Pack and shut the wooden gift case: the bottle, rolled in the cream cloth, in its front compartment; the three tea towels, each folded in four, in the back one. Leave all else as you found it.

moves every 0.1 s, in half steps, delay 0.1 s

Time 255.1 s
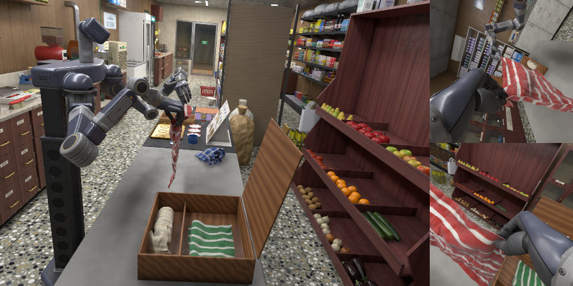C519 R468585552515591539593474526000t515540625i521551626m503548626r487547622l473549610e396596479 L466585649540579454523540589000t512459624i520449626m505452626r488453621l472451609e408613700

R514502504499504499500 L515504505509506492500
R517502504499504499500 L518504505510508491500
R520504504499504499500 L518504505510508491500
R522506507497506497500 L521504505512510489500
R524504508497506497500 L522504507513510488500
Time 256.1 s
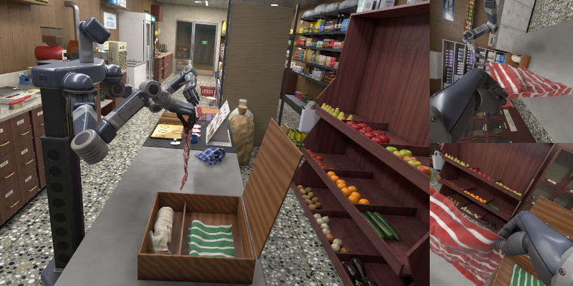C519 R482589555521592534594472518000t515540625i521551626m503548625r487547622l473549610e405593483 L480589653548580464544513589000t512459624i520449626m505452626r488453621l472451609e416600703

R529506509497506497500 L528506507515512487500
R531508507497508497500 L529508509515512487500
R529510509496508498500e521488508 L529510506515512487500
R529512506496508498500 L529514506514514485500
R529516506497508497500 L528516507512514487500
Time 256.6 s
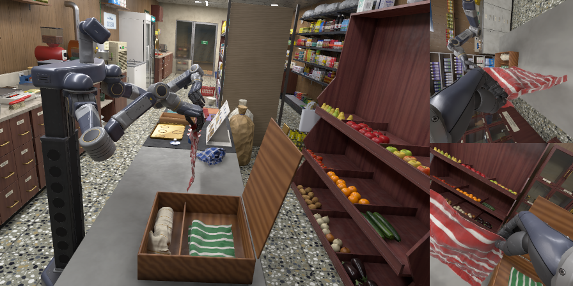C519 R491592557524592529595471512000t515540625i521551626m503548625r487547622l473549610e410591485 L489592655554578468556496583000t512459624i520449626m505453626r488453621l472451609e420594701

R529516506497508497500 L529516506511514488500
R529516506496508498500 L529516506509514486500
R527514506496508498500 L527516506509514486500
R525514504497508500500 L524514506511512488500
R524514506499506499500 L522514504509512489500
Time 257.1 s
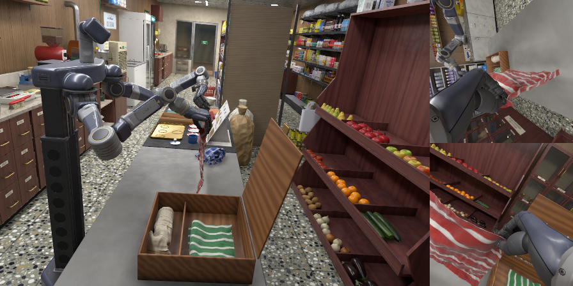C519 R499596559527593525595470506000t515540625i521551626m503548625r487547622l473549610e415592489 L498596656559574468565481574000t512459624i520449626m505453626r488453621l472451609e424591698

R522512504497506497500 L522512504509512489500
R520510504499506499500 L520512504508510491500
R518510502499506499500e512492508 L517510504506508492500
R514508504497504500500e511492506 L514508504506508492500
R510504502497504500500 L511506503505506493500
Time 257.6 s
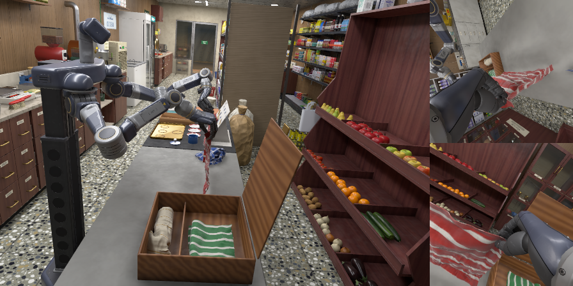C519 R505599559529593522595469502000t515540625i521551626m503548625r487547622l473549610e418592491 L504600657561572467569472567000t512459624i520449626m505453626r488453621l472451609e426589696

R506502500
L499500499
hold
hold
hold
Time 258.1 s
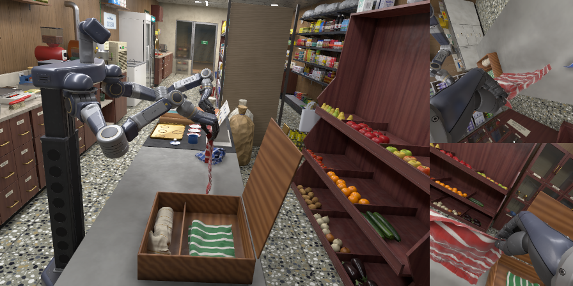C519 R507600559530593521595469501000t515540625i521551626m503548625r487547622l473549610e419591492 L505600658562571466570469565000t512459624i520449626m505453626r488453621l472451609e427588695

hold
hold
hold
L497498500
hold
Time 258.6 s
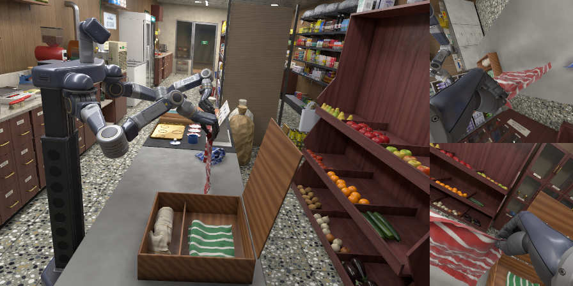C519 R507600559530593521595469501000t515540625i521551626m503548625r487547622l473549610e419591492 L505600658562571466570469565000t512459624i520449626m505453626r488453621l472451609e427588695

hold
hold
hold
hold
hold
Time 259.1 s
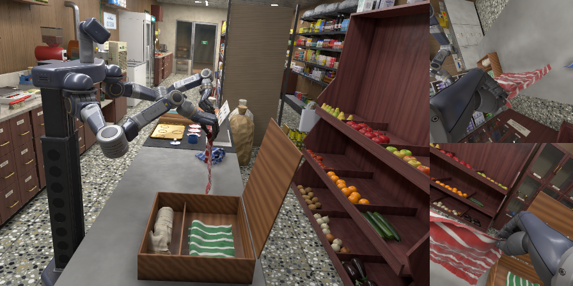C519 R507600559530593521595469501000t515540625i521551626m503548625r487547622l473549610e419591492 L505600658562571466570469565000t512459624i520449626m505453626r488453621l472451609e427588695

hold
hold
hold
hold
hold
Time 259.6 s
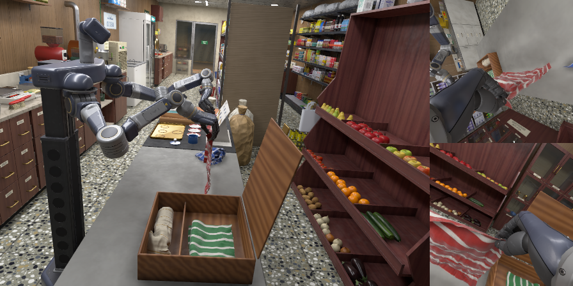C519 R507600559530593521595469501000t515540625i521551626m503548625r487547622l473549610e419591492 L505600658562571466570469565000t512459624i520449626m505453626r488453621l472451609e427588695

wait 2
R497504505 L497504505
R497510511 L498510510
R496514517 L498514515
R496516517499500499500 L496516517
R496520517497500500500 L495520518
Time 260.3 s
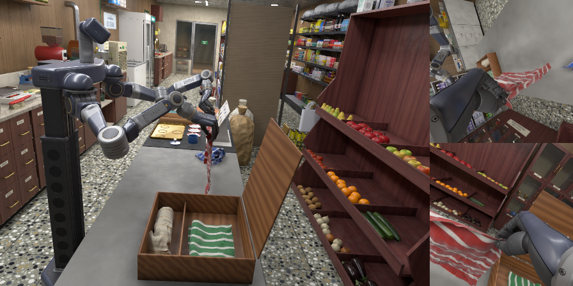C519 R506603562530593521595469501000t515540625i521551626m503548625r487547622l473549610e420593494 L505603660562571466570470565000t512459624i520449626m505453626r488453621l472451609e426589696

R495522515497502500500 L493522517e494504508
R491526511497502500500 L491526511
R488530505497500500500 L489530502
R485532498497500500500 L483532496
R482532492497502500500e486516494 L482532492
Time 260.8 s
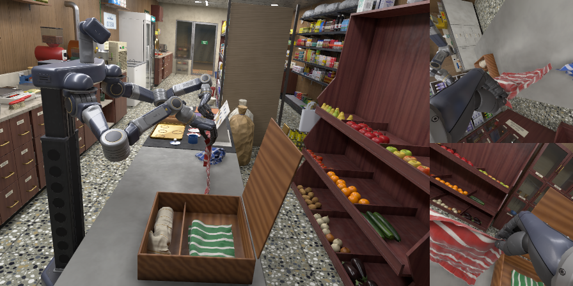C519 R505610565530594518595469502000t515540625i521551626m503548625r487547622l473549610e419597495 L504610663562571466570469565000t512459624i520449626m505453626r488453621l472451609e423595698

R477532489496502498500e482512489 L478532487
R472530487e478518490 L472530487
R471528486496500501500 L468528485
R470526484 L468526483500502500500
R467526484497502500500 L468526483
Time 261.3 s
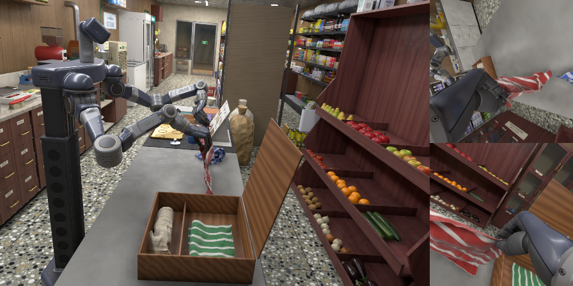C519 R499618562530594515595469501000t515540625i521551626m503548625r487547622l473549610e414601492 L498618660562571467570469565000t512459624i520449626m505453626r488453621l472451609e418602699

R467526484497502500500 L468524485
R468524488 L467524490
R466522492497500500500 L467522490
R466520495497500500500 L466522492
R468520494e478510493 L466520495e476520506
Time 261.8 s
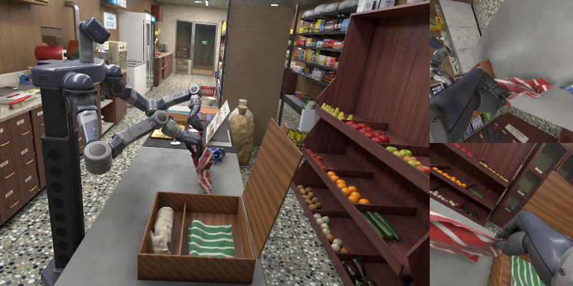C519 R490626558531594512595469501000t515540625i521551626m503548625r487547622l473549610e405608489 L489626656562571466570469564000t512459624i520449626m505453626r488453621l472451609e410613700

R469520495499502501500 L470518497
R470518497497502500500 L472518496
R473516497497500500500 L473516497
R478514496 L476514497
R480512496499500501500 L479512497
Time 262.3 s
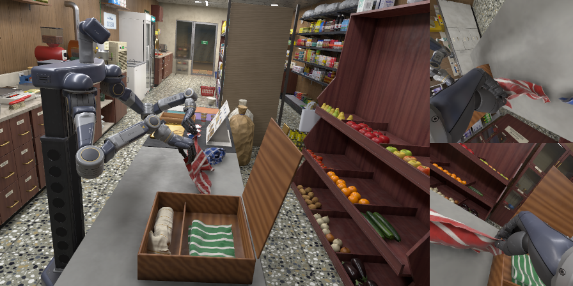C519 R483631557531595510595469501000t515540625i521551626m503548625r487547622l473549610e398612488 L481631655562571466570469565000t512459624i520449626m505453626r488453621l472451609e403618700

R483508499 L483508496
R489504499 L490504498
hold
hold
hold
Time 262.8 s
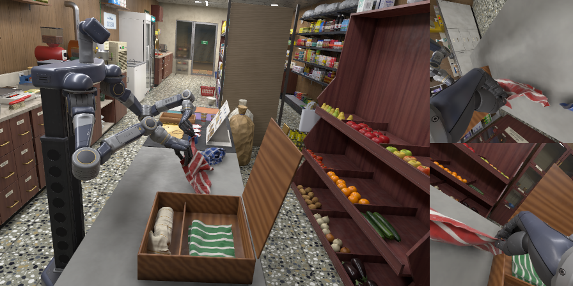C519 R480632557530595509595470501000t515540625i521551626m503548625r487547622l473549610e397613488 L479633655562571466570469564000t512459624i520449626m505453626r488453621l472451609e402620700

hold
hold
hold
R499498499499500499500
hold
R499500501
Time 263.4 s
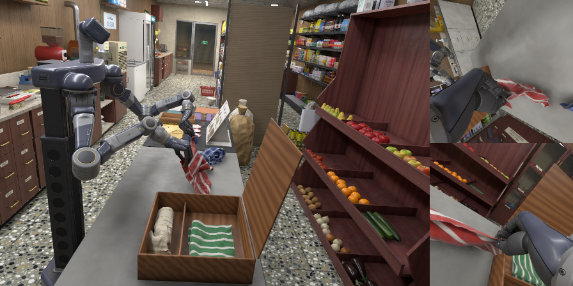C519 R480632557531595509595469501000t515540625i521551626m503548625r487547622l473549610e397613488 L479633655562571466570469564000t512459624i520449626m505453626r488453621l472451609e402619700

hold
hold
hold
hold
hold
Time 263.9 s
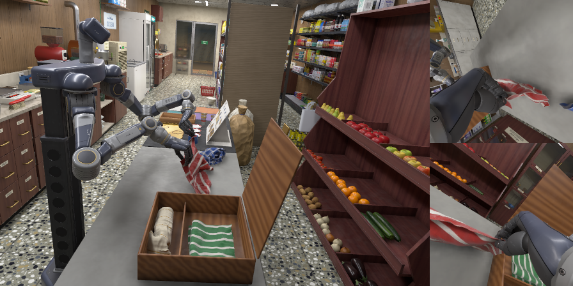C519 R480633557531595509595469502000t515540625i521551626m503548625r487547622l473549610e397613488 L479633655562571466570469564000t512459624i520449626m505453626r488453621l472451609e402619700

R490504498 L490504501
R483508499 L484510501
R479512500 L479514500
R476516500497502500500e486506499 L475516499
R470520500 L472518498
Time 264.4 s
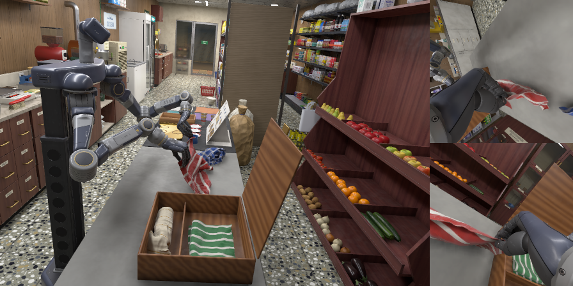C519 R477635557531595509595469501000t515540625i521551626m503548625r487547622l473549610e394615488 L476635655562571466570469564000t512459624i520449626m505453626r488453621l472451609e399622700

R469522498497500500500 L470520500
R467522500497500500500 L467524500
R465524499497502500500 L465524499
R462526499496502501500 L463524498
R462526499 L462526499
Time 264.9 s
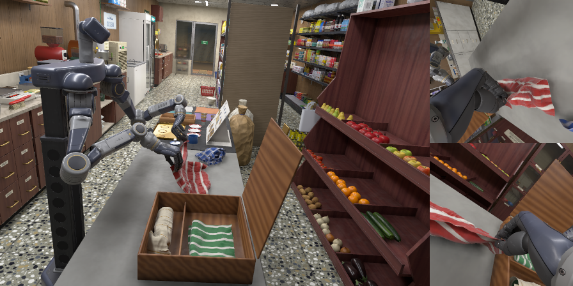C519 R468642557531595505595469501000t515540625i521551626m503548625r487547622l473549610e385619489 L466642655562571466570469564000t512459624i520449626m505453626r488453621l472451609e389629697

R462526499497500500500e470506497 L460528501e461522489
R462526499497500500500e470504497 L460526501e461520489
R462526499e469504498 L462526499e459514493
R460526501499502501500e469502498 L460526498501500501500e458508498
R462524499 L462524499e459510493
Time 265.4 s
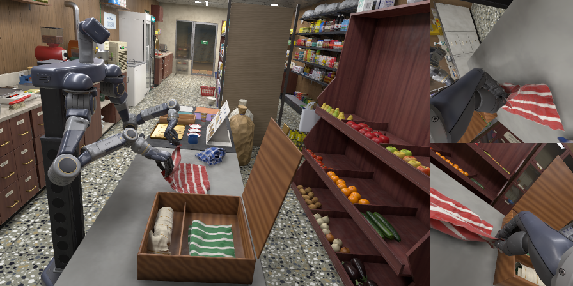C519 R458649557531595503595469501000t515540625i521551626m503548625r487547622l473549610e376620488 L456650655562571466570469564000t512459624i520449626m505453626r488453621l472451609e377634694

R465524499497500500500 L465522499e461510492
R465522499 L466522498e460506498
R467520500499500501500 L467520500e465506494
R472520498 L470518500e470510484
R475518499 L473516500e474512480
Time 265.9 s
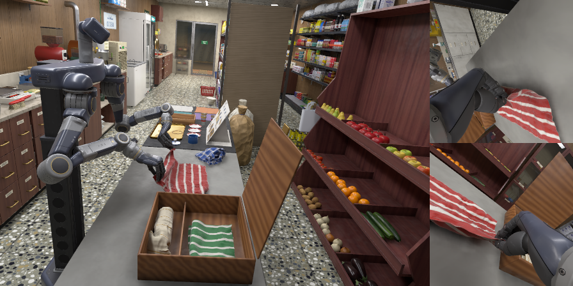C519 R449655557531595501595469501000t515540625i521551626m503548625r487547622l473549610e369619487 L447656655562571466570469564000t512459624i520449626m505453626r488453621l472451609e367637691

R477514499497500500500e492494494 L477514499e478510482
R480510499e502492493 L482512500
R487506501e505492493 L489506499
Re503496497
hold
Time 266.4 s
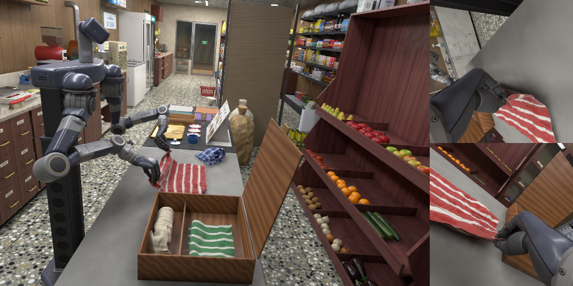C519 R445658557531595500595469502000t515540625i521551626m503548625r487547622l473549610e368618485 L444658654562571466570469564000t512459624i520449626m505453626r488453621l472451609e363639688

hold
hold
hold
L499498501
L500498503
hold
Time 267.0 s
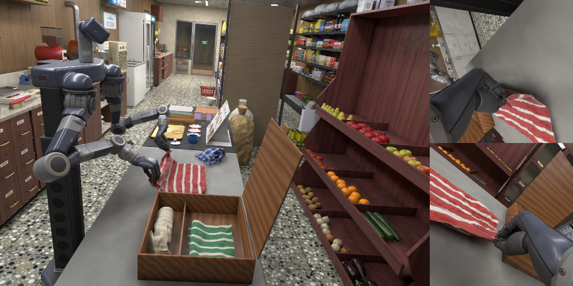C519 R445658557531595500595469502000t515540625i521551626m503548625r487547622l473549610e368617485 L444658655562571466570469564000t512459624i520449626m505453626r488453621l472451609e363639688

hold
hold
hold
R506496500 L504496499500498500500
R513492499501502501500 L513492499500498503500
R520490498500502503500 L520488498500496506500
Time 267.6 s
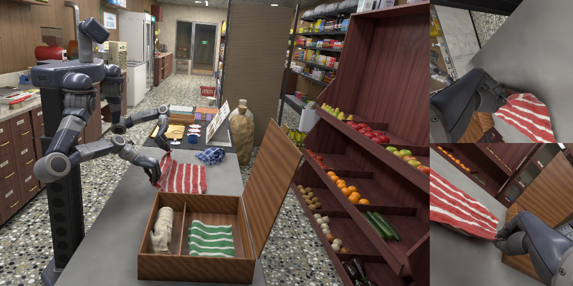C519 R447657557530595500595470501000t515540625i521551626m503548625r487547622l473549610e369618486 L445658655561572467570470565000t512459624i520449626m505453626r488453621l472451609e365638689

R524488500500500503500 L523486498
R525486501 L527486500500496506500
R527484500500500503500 L528484499500494506500
R531484499500500503500 L531484499500494506500
R534486499501500504500 L534486499500496506500
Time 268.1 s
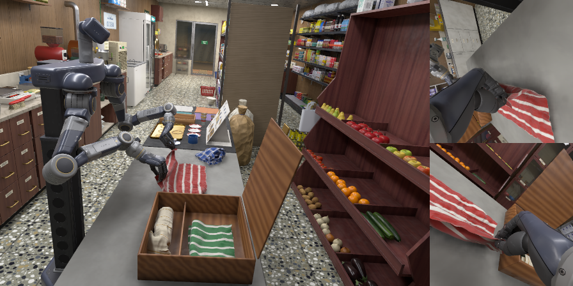C519 R455654557527596500596473501000t515540625i521551626m503548625r487547622l473549610e376620488 L453654655558575470569474568000t512459624i520449626m505453626r488453621l472451609e375634695

R537492499500500506500 L536492498501496507500
R540496499500500506500 L538496498501496507500
R543502500500500506500 L538500498501496507500
R544506498498500504500 L540504499502496509500
R544508498498500504500e544494507 L543506500502496509500
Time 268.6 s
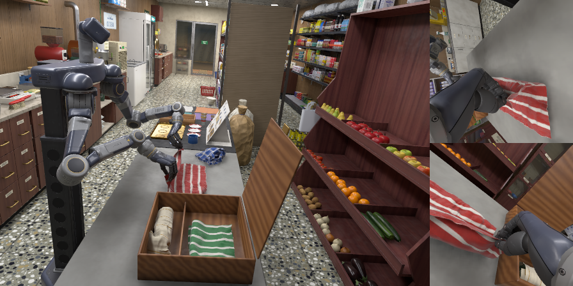C519 R466654557522598500598479501000t515540625i521551626m503548625r487547622l473549610e386621490 L464654654553580472568479570000t512459624i520450626m505453626r488453621l472451609e387628699

R544508498500500506500e544490507 L541508498501496510500
R545510500501500507500e541492509 L540512499501496510500
R543516500501500507500e538494512 L538516498501498510500
R540522499500500506500e533494510 L536522498501498510500
R538526498500500506500 L533524498501496510500m500506497
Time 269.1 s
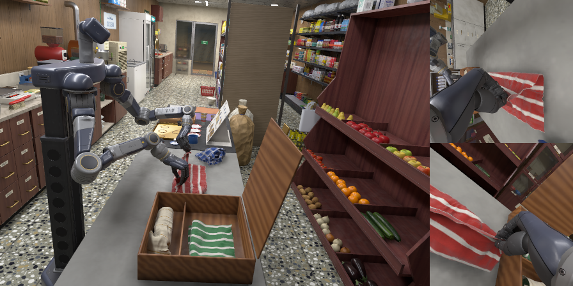C519 R478658556515599500599485502000t515540625i521551626m503548625r487547622l473549610e397619492 L475658654545585475568486572000t512459624i520450626m505453625r488453621l472451609e400623698

R536528498501500507500 L530526500501496510500
R533528498501500507500 L530528500501496510500
R531528499500500506500 L528528499499496511500
R530528500498500507500 L526528499501496513500
R527528500500500508500 L523528498502496511500
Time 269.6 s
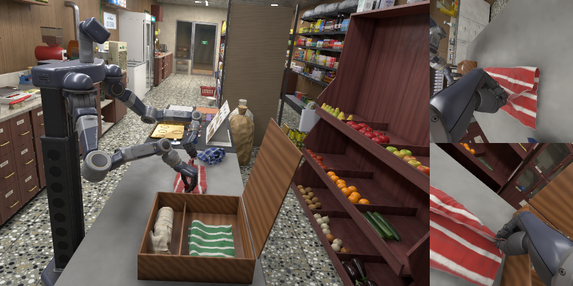C519 R488666556507600500600493502000t515540625i521551626m503548625r487547622l473549610e404618496 L483666654536590476566493575000t512459624i520450626m504453625r488453621l472451609e411618694

R523528498500500508500 L518528500504496510500
R517530498500500508500 L514526498501496510500
R513528499500500508500e525492513 L511526498501496510500
R513526499501500507500 L511524498502498509500
R511524501501500507500 L510522499502498509500
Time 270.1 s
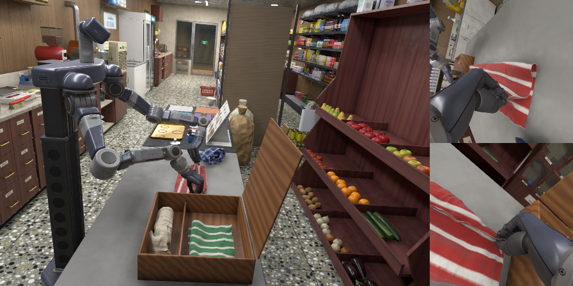C519 R492674556500600499600500502000t515540625i521551626m503548625r487547622l473549610e409617499 L488674654528593479564498577000t512459624i520450625m504453625r488453621l472451609e418616689

R509520498501502507500 L507518499501498507500
R507514499500500506500 L506514500503498506500
R503508500 L501508499
hold
hold
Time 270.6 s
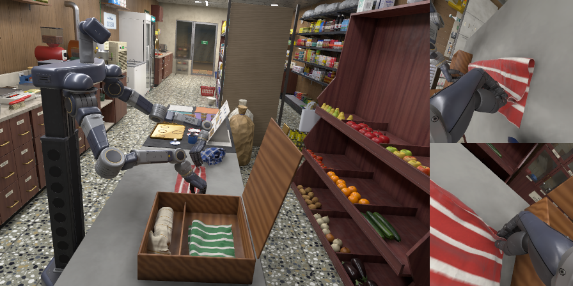C519 R494678556495600500600505502000t515540625i521551626m503548625r487547622l473549610e413616502 L490678653524595480563500577000t512459624i520450625m504454625r488453621l472451609e424613683

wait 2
Ri498486494 Lt505480492
Rt501513495i499493497m501500499r499505501l499505500 Lt504488495i501507497m500499499r499494501l499495501
Rt500496499i500507500m500512501r500511500l498513501 L499498501t503504499i502492500m500487500r500489500l499485501
Rt500485500i500511499m500520500r499519500l499519500 Lt502515500i501484501m499477502r499480500l500479500
Rt500482500i500517499r500514500 Lt502518501i500482500m500485501r500485500
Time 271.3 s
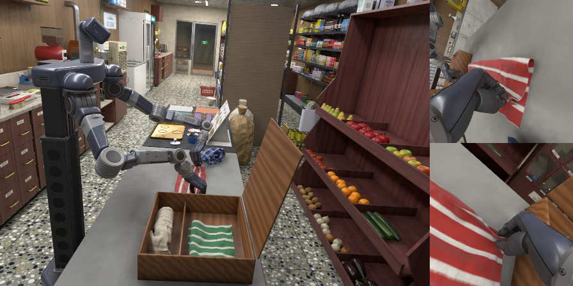C519 R494678556495600500600505502000t515539624i521555626m504555626r487555622l471558610e413616502 L490678654524595481563500577000t514460623i521446625m504446625r487445622l471441610e424612683

Rt500487501i500513500m501511500r501509500l501507499 Lm500489500r501490500l501492499
Rt500495500i500507500r501506500l501505499 Lt500505500m500496499r501495500l501497499
Ri500501500m500502500 Li500499500
Ll500499500
hold
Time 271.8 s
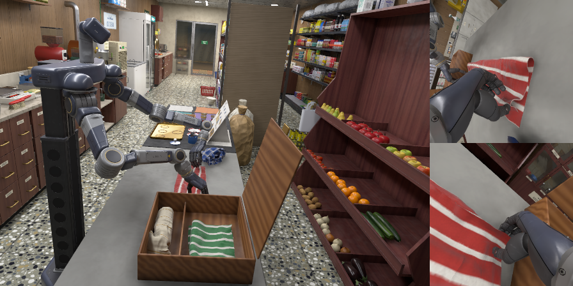C519 R494678556495600500600505502031t515524624i521570625m504570626r488569622l472571609e413616502 L490678654524595481563500577030t515476624i521430626m504431625r488430622l473429609e424612683

hold
R500498500
L499498501
R500498500 L499496501
R500498500 L499496501
R500496500 L499496501
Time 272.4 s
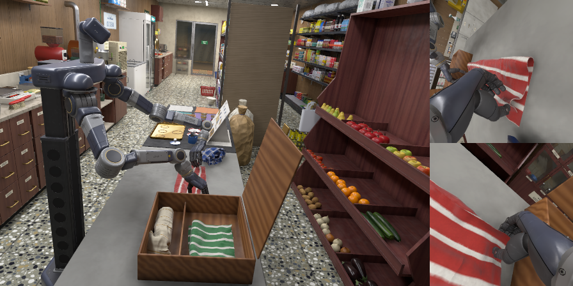C519 R495678556495600500600505502031t515524624i521569625m504570625r488570622l472571609e413616502 L490678654524595481563500577031t515476624i521431626m504431625r488430622l472428609e424612683

L499498501
R500498500 L499498501
R501498499 L499498501
hold
L497498500
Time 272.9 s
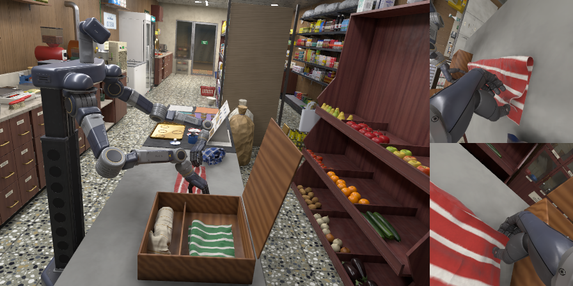C519 R495678556495600500600505502031t515524624i521569625m504570625r488570622l472571609e413616502 L491677654524595481563500577031t515476624i521431626m504431625r488430622l472428609e424612683

hold
L497498500
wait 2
L497498500
R497496500 L497496500
R499484501 L497492500
R500472503 L499486501
R500464503 L499482501500498500500
R498460504500498500500e513480494 L499478501
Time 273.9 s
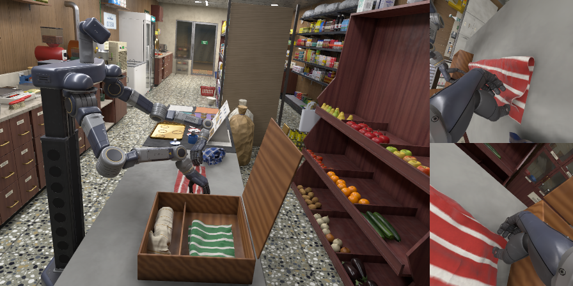C519 R496674556495600500600505502031t515524624i521569625m504570625r488570622l472571609e414615502 L491676655524595481563500577031t515476624i521431626m504431625r488430622l472428609e425611683

R498460504500494500500e512478492 L499476501500498500500
R495462507500492500500e510480494 L499474501500498500500
R495464510500488500500 L500472503500498500500
R492470512501484499500 L500472503500496500500e504486510
R489474515501480499500 L500472503500496500500
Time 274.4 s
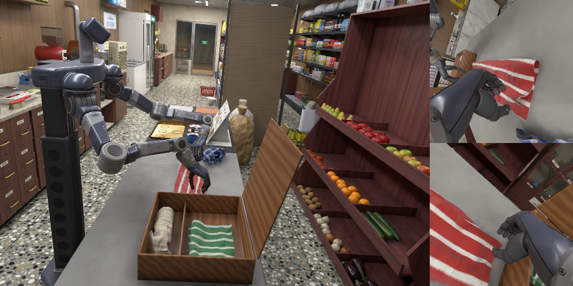C519 R495663558495600500599505511031t515524624i521569625m504570625r488570622l472571609e416609499 L491668655524595481561500579031t515476624i521431626m504431625r488430622l472428609e424609687

R486478518500476497500 L499472501499496501500
R488478519500474497500 L497472503499492501500
R488478519501474499500 L497472503499490501500
R488476519501474499500 L496476504500490503500
R486478520500472497500 L496476504500488503500
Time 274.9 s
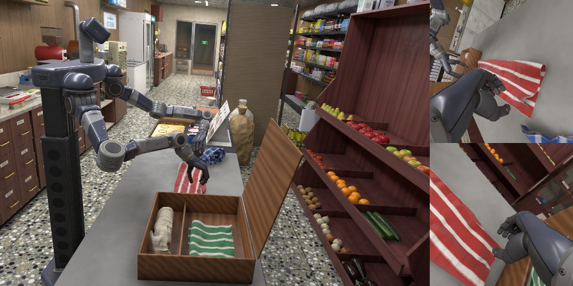C519 R492658563497600499595503532031t515524624i521569625m504570625r488570622l472571609e415607497 L491662656524595482556501583031t515476624i521431626m504431625r488430622l472428609e422609689

R486478520500472497500 L496474504500488503500
R486476520501472499500e507482493 L496476504500488503500
R487478522503470497500e509480495 L496476504500488503500
R486482523501470499500 L496476504500486503500
R486488526501472499500 L496474504500486503500
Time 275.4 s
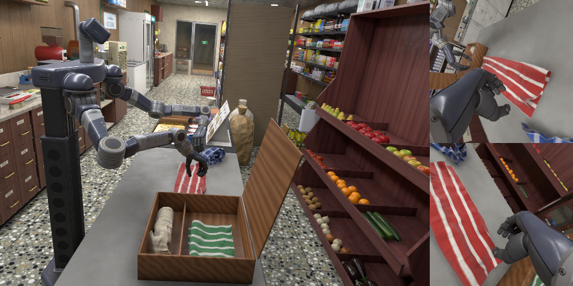C519 R489652569500600500582501557031t515524624i521569625m504570625r488570622l472571609e416603495 L491656658523596485546503589031t515476624i521431626m504431625r488430622l472428609e420609692

R486490529501472499500 L496476504500488503500
R486494529500472500500 L496476504500488503500
R486494529500472500500 L494476505500488503500
R486494529500472500500 L496476504500488503500
R484496527500472500500 L496476504500488503500
